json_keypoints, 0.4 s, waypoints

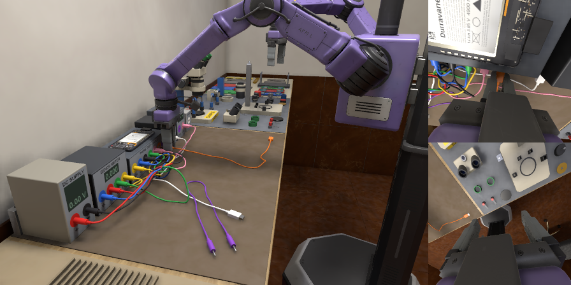R 447 -142 260, 0 0 -100, 0 -100 0, 94. L 565 416 50, 0 0 -100, 31 -95 0, 16. Base. Camera -35 1086 412, 50 -78 -37, -84 -54 0
{"right": {"points": [447.2, -142.6, 380.2, 447.0, -85.5, 260.4, 446.8, -199.1, 260.0]}, "left": {"points": [565.5, 416.5, 169.6, 570.6, 399.3, 49.7, 559.6, 433.2, 49.6]}, "base": [0.0, 0.0, 0.000]}

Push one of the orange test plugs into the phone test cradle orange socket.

{"right": {"points": [447.1, -142.6, 380.2, 447.0, -85.4, 260.4, 446.8, -199.0, 260.0]}, "left": {"points": [577.1, 420.5, 169.8, 579.7, 410.7, 49.8, 573.6, 429.7, 49.8]}, "base": [0.1, 0.0, 0.000]}
